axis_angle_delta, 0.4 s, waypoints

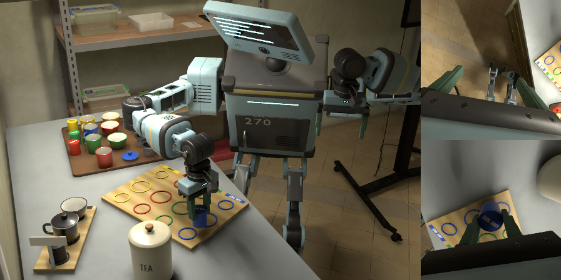R 575 -177 861, 0 0 -100, 78 -63 0, 43. L 392 203 1058, 0 0 -100, 0 -100 0, 110. Base. Camera 1619 42 1654, -87 -16 -46, -17 98 0

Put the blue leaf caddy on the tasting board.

right position: -0.1 -0.8 -0.5; rotation: 0.00 0.00 -1.00 5.7; gripper: 3.3
left position: 0.0 0.0 0.0
base: 0.0 0.0 0.0
